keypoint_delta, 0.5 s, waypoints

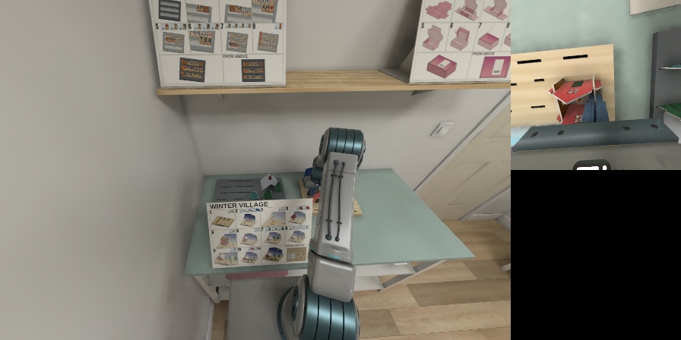R 311 745 601, 0 100 -1, -100 0 4, 1. Base. Head -3 43. Camera 810, 0 68 73, 100 0 0

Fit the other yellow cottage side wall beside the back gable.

R500502500524500499476500501 B500500500
